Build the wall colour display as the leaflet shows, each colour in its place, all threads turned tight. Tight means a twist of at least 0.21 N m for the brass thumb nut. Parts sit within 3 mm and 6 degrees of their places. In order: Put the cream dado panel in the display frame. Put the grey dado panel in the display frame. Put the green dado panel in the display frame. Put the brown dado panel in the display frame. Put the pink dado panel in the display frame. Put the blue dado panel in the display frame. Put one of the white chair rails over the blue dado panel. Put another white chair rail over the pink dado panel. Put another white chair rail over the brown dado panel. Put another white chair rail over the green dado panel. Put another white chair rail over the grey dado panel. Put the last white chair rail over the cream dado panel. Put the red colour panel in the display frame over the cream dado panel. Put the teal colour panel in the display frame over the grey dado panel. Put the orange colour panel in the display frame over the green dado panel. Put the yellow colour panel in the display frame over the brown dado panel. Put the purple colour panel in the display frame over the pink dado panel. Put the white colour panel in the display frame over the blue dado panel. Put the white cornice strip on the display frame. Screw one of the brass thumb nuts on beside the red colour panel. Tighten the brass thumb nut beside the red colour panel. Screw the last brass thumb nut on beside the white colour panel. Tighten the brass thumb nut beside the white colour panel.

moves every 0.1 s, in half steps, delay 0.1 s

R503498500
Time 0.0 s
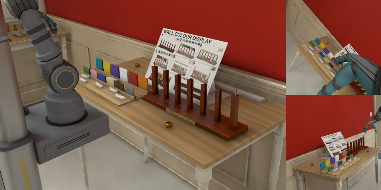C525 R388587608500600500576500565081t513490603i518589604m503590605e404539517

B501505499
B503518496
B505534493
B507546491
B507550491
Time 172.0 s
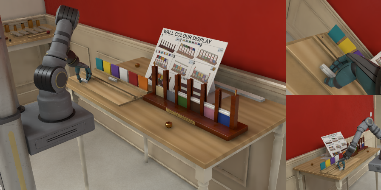C525 R413665672500600500578500563026t513520605i518559606m504558605e419568598

R500500500i500494500m500495500
Rt500505500i500495500m500495500
Rt500505500i500494500m500495500
Rt500500499i500494500m500499500
Rt500505499i500497499m500498499
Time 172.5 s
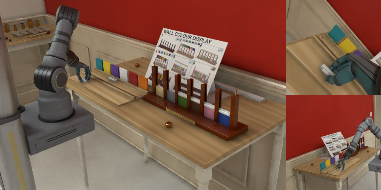C525 R412665672500600500578500563014t513525605i518552606m504552606e419569598

Rt501514496i499493497m500496498
Rt502523492i499489495m500493497
Rt503524490i499486494m500492496
R503496499i500485494m500491496
R504486500
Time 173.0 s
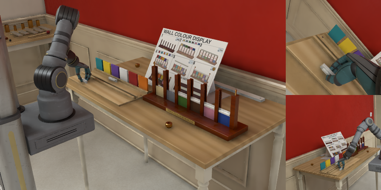C525 R412665672500600500578500563011t513528604i517552605m503552605e419569598

R510474495t502522491
R531460486
R557452475501500498500
R595444462
R620440453499500497500
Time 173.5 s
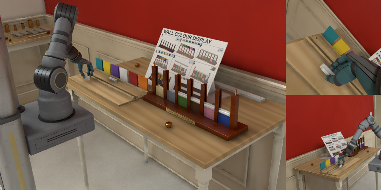C525 R421657669500600500578499563011t513527604i519551605m503552605e419563590

R638436445496500499500
R644434441
R646432440496502499500
R645430437497502497500
R642428435495502496500
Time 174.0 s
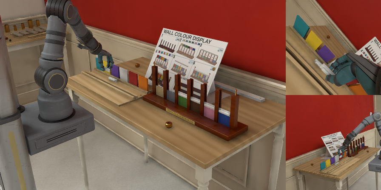C525 R451643656501600498578500562011t513527604i519551605m503552605e417556573

R639426432
R636424429495500496500
R633424424495500496500
R630426416495500496500
R627430408495502496500
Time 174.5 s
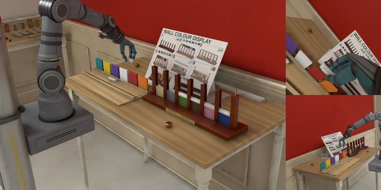C525 R481627640504600495579500562011t513527604i519551605m503552605e415554566

R622438398
R619446390497500497500
R615462382497500497500
R613476377495500496500e538508474
R608494373
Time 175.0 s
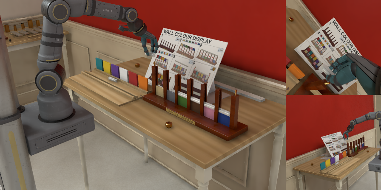C525 R504617619506600493579500561011t513527604i519551605m503552605e417554563

R601510374497502497500
R584528391
R563540415
R538544446
R519538473
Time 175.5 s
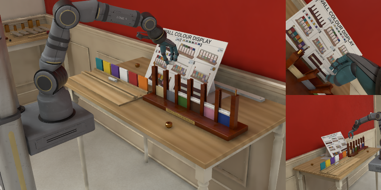C525 R524622595507599492580499560011t513527604i519551605m503552605e429558556

R506524491
hold
hold
R502500501498500499500
hold
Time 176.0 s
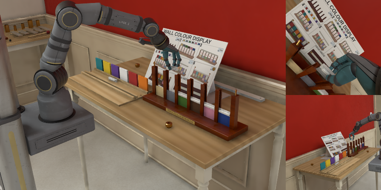C525 R524625593507599491580499560011t513527604i519551605m503552605e430558555

Ri498484494
R500500500
hold
R498504499499498502500
R498508499497498503500
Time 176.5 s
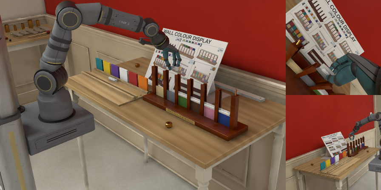C525 R524625593508599491580500561011t513527604i519551605m503552605e430558556

R498512499496498505500
R497514501
R499514502
R497510501
R499506504502500501500
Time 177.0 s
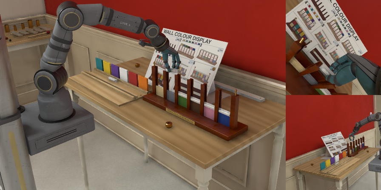C525 R524628593506599489579502561011t513527604i519551605m503552605e431559556

R499504502507500505500
R501504498513500510500
R503506497515500512500
R503508497512500509500
hold
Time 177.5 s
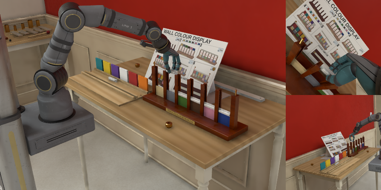C525 R524629593500600496579502561011t513527604i518551605m503552605e433560554

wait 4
R499500502
R499502502
hold
hold
hold
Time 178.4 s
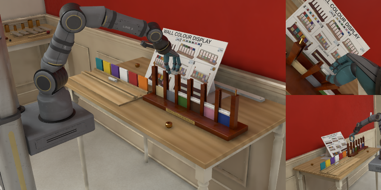C525 R524630593499600497579502561011t513527604i518551605m503552605e434560553

R498508499502500501500
R498518499504500501500
R498538499506500500500
R500556500507500498500
R500574500
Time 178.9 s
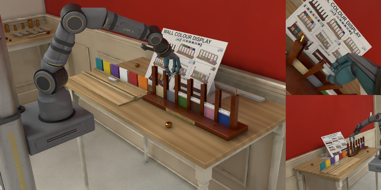C525 R524635593499600500579500561011t512527604i518551605m503552605e435561552

R500580500
R500572500502500501500
R500558500
R498540499
R500524500
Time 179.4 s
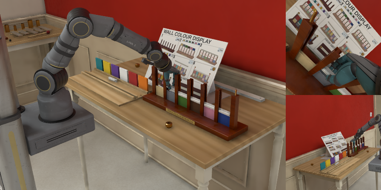C525 R524649593499600502579499561011t512527604i518551605m503552605e441565549

R500512500
hold
hold
Rt503522491i498483492m501491496
hold
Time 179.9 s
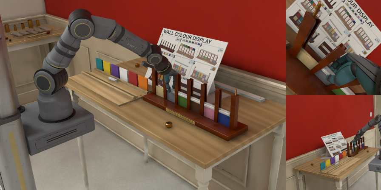C525 R524651593499600502579499561011t513527604i518551605m503552605e442566549

Rt502517494i499487495m501493497
R500500500t501506498i501495499m500498499
Rt500499500i502501500m499501500
Rt500499500i501501500m499502500
R500496500t500499500i501502500m500502500
R500486500t500498500i501502500m500502500
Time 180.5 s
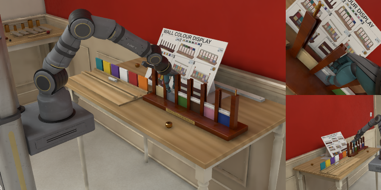C525 R524651593499600502579499561015t512525604i518553605m503554605e442565549

R500470500t500495500i501506500m500505500
R500442500t500489500i500511500m500510500
R500416500t501485500i500515500m500515500
R502406501t501483500i499517500m500517500
R499412504t500482500i499517500m500518500
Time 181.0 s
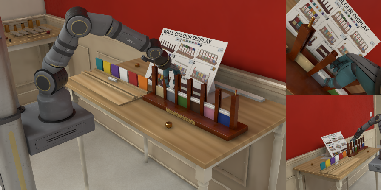C525 R524642593500600502579499561034t512516605i518563606m503563605e438563550

R493432512500504500500t500482500i499517500m500517500
R481450527500508500500
R460468553500518500500
R441478580498528499500
R418488605497540501500
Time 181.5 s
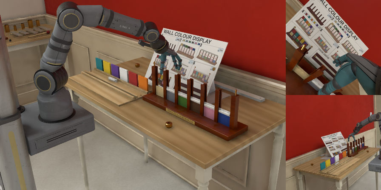C525 R521628597500600502582499557079t513494604i517585606m503585606e430558555

R404496617497550501500
R397504619500558500500
R397510614500564500500
R395518613501568498500
R393524613499572497500
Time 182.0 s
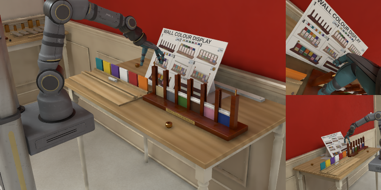C525 R500628621499600501597501524079t513493604i517585606m503585605e418555565

R389530613500576496500
R386538610499576497500e551540589
R385546607499574497500
R386552603498572499500
R387558602498568499500
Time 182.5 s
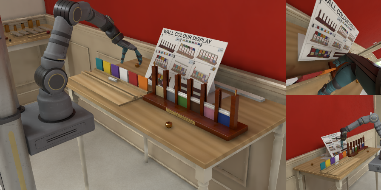C525 R476635645501600500595499470079t513493604i517585606m503585605e426561581

R388562600498562499500
R401566588498550499500
R418566573500538500500
R446558550500526500500
R470546527502516501500
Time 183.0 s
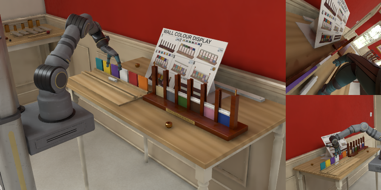C525 R453648666501600498574497433079t513493604i517585606m503585605e426581607

R489528511502508501500
hold
R500502500
R500498500500500500500
R501498498
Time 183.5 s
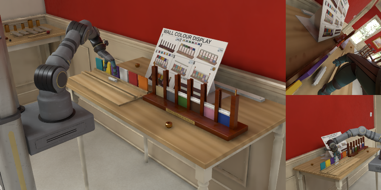C525 R449654670501600498568498427079t513493604i517585606m503585605e424588612

hold
Rm500497500
Rt500499500i499502499m500483496
Rt500498499i497504498m501461482
Rt500497499i496504498m502456463
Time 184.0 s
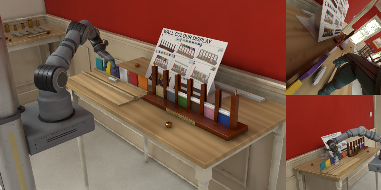C525 R449654670501600498568498427071t513492604i516584606m503567601e424588612

Ri497505498m502470464
Rm501488477
hold
Rt500499500m500499495
hold
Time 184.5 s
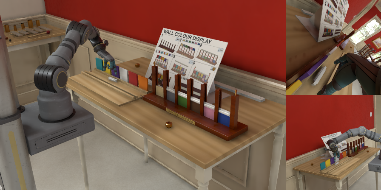C525 R449654670501600498568498427059t513490603i513587605m505537566e424588612

hold
R504504501t500502500i499499500
R506510502t500503501i499497501
R509522504t500512503i500489503m500500498
R513534505t500504501i500498500m500500499
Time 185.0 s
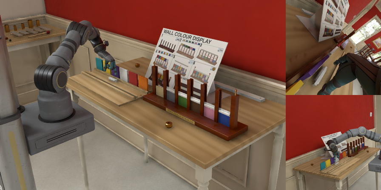C525 R449655670501600498568498427056t513491604i513584606m505537563e424589613

R513542505t500499500i500503499
R510544502503502499500t500496499m500500501
R506534500
R503524499
R503512499500500500500
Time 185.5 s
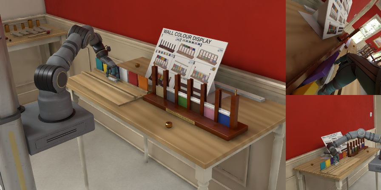C525 R451664671502600499568498427055t513493604i513585605m505537562e425593615

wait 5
R501498498
hold
hold
Rt500505500i500494500
hold
Rt500505500i500495500
Rt500504500i500495500
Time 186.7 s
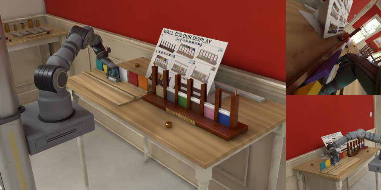C525 R451665671502600498568498427048t513498605i513579605m505537562e425594615

Rt500504500i500494500
Rt500504500
Rt500502500i500498500
Rt500507501i500494501m500500498
Rt500509501i501492501m500500497
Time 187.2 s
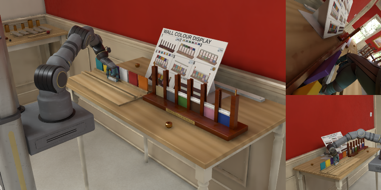C525 R451665671502600498568498427044t513500604i513576605m505537562e425594615

R501498498
R501490498t500509500i501491500m500500497
R501482498
R498472493i500491500m500500497e506484490
R494468487
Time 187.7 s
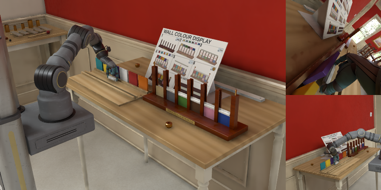C525 R451663671502600499568498427043t513501604i513576605m505537558e425592614

R485470468500502500500
R472478450500504500500m500500498
R458488426499506502500
R447496410499508502500
R447502406499508502500m500500498
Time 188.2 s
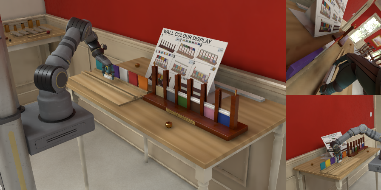C525 R446659662502600499566498425043t513501604i513576605m505537555e426583609

R452510414499508502500
R466518435
R476526456499506502500m500501499e503488488
R487526478e506502500
R495524490e508510507
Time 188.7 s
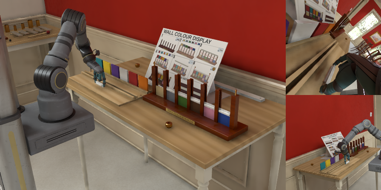C525 R437662647501600499563499422043t513501604i513576605m505537553e424573601

R499516497
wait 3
R503500499t501507501i500493501
Rt500502500i500498500
Rt500499500i500501500
R501494498t500499500i500501500
R501484498t500498500i500502500
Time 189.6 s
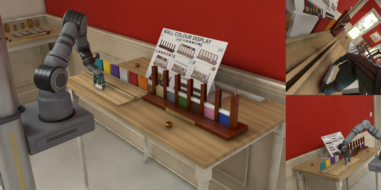C525 R437665646501600499562499422045t513500604i513577605m505538553e425574601

R501474498t500498500i500502500
R503466499t500495500i500506500m500500501
R502464501i500506500m500499505
R500474500m500498506
R500486500m500499506
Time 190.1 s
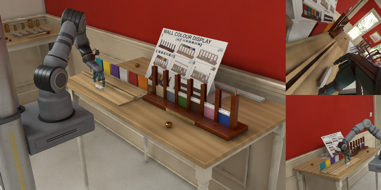C525 R437660646501600499562499422053t513495604i513583605m505537554e424572599

Rm500500505
hold
hold
Rm500500502
Rt500499500i502502500m500501510
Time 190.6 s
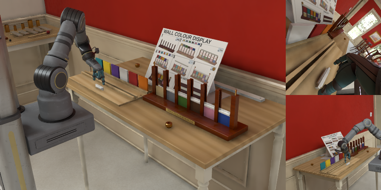C525 R437658646501600499562499422054t513494604i513584605m505537562e424571599

Rt500497499i503503499m499508527
Rt500496499i504504499m498532540
Ri504503499m499550533
Rm500540517
Rm500528503
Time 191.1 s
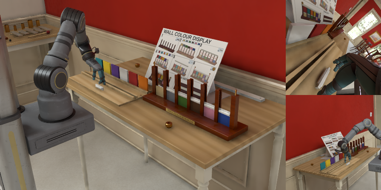C525 R437658646501600499562499422079t513490603i517586605m503578606e424571599

hold
hold
hold
hold
R503498499500492500500t500510501i500496500m500495500
R503496497500480500500t500515501i500491500m500489500
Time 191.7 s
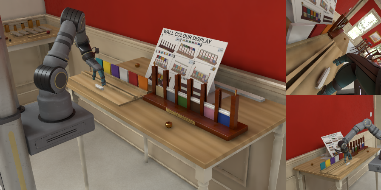C525 R437658646501600499563499422081t513491604i518584606m503589605e424571599

R504494495500462500500t500515501i500491500m500488500
R505494493500446500500t500512500m500488500
R505494493500432500500t500505500i500494499m500488500
R507494494500422500500t500505500i500498500m500495500
R507492494500418500500i500497500m500495500
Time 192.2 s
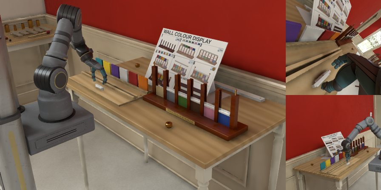C525 R437657646501600499586499448052t513508605i518573606m503572605e422567594

R507492494499416502500i500497500
R505494493499416502500
R505494493499418502500i500497500
R505494493502418501500t500503500i500499500m500498500
R507494492502418501500t499500500i500499500m500500499
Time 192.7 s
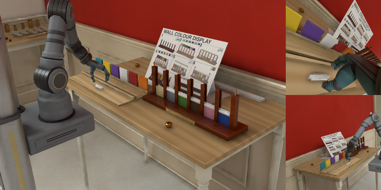C525 R438656645501600499599499515046t513510605i518569606m503569605e415557579

R507494492502422501500m500500499
R507494492499430502500t500499500m500501500
R504494495499446502500
R504496495499462502500
R503498497502480501500
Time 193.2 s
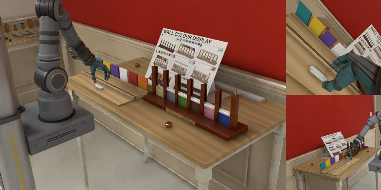C525 R439655643501600499582500558046t513510605i518569606m503569605e410554570

hold
hold
hold
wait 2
R499502504t500505500i500495500m500494500
R494508509i500490500m500490500
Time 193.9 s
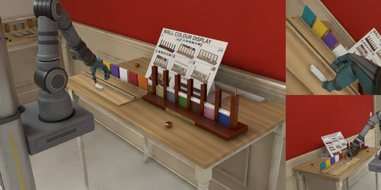C525 R439655643501600500578500563046t513510605i518569606m503569605e409554569

R490520513i500493500m500495500
R487532516499500502500t500504500i500494500m500495500
R489542517t500504500m500497500
R493544512t500504500e540516540
R495538507i500497499
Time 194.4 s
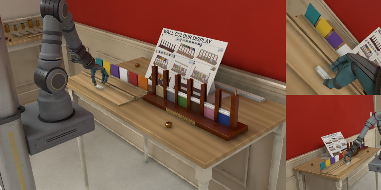C525 R437661646500600499578500563030t513517605i518559606m503560605e413555574

R499526502t500509498i500493498m500497499
R500514500t500502500i500500499m500499500
Ri500502500m500501500
hold
Rm500501500
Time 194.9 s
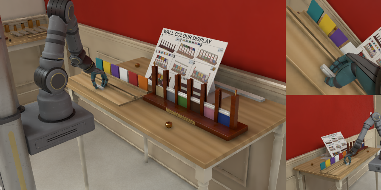C525 R437665647500600500578500563024t513521604i518558605m503558605e418558579

hold
Rt500503500i500499501m500497500
R501500498500502500500t500506500i500497500m500495500
Ri500496500
Rt500505500i500494500m500495500
Rt500505500m500495500
Rt500503500i500495500m500495500
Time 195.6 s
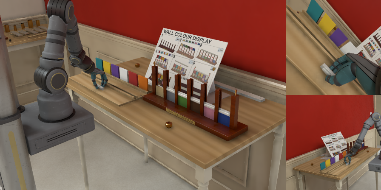C525 R436665647500600500579500562015t513526605i518554605m503554605e418558579

Rt500505498i500497499m500499499
Rt501514495i500492497m500497498
Rt502522491i499488495m500494497
Rt502523491i499486495m500493497
R501496498m501492497
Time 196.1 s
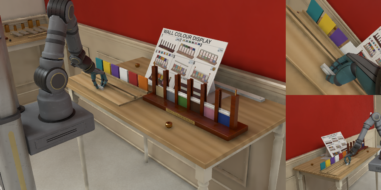C525 R436665647500600500579500562012t513528604i517552605m503553605e418558579

R503486499
R509474499
R533458498502500501500
R561444494
R598432491504500501500
